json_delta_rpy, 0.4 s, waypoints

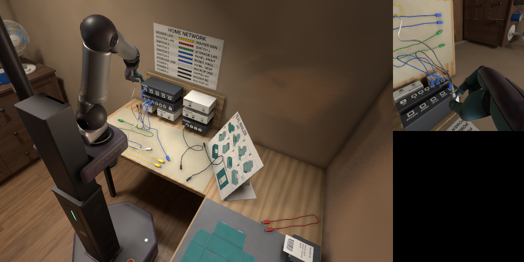R 471 81 396, 74 -17 -65, -22 85 -48, 0, tips 19 37 124, 16 57 125, 7 45 63, -10 43 56, -22 42 51. Base. Camera -411 -650 997, 71 29 -64, 45 -89 9

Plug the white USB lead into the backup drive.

{"arm": {"position": {"x": -10.3, "y": 25.9, "z": -40.2}, "rotation": {"roll": -8.2, "pitch": -2.6, "yaw": -1.7}, "grip": 0.01, "thumb": {"thumb_x": -0.4, "thumb_y": 23.5, "thumb_z": -10.0}, "index": {"index_x": 4.6, "index_y": -24.0, "index_z": -11.6}, "middle": {"middle_x": -0.1, "middle_y": -0.2, "middle_z": 0.9}, "ring": {"ring_x": -0.2, "ring_y": -0.2, "ring_z": 0.0}, "little": {"little_x": 0.4, "little_y": -0.2, "little_z": 0.4}}, "base": {"forward": -0.1, "left": -0.6, "turn_left": 0.0}}
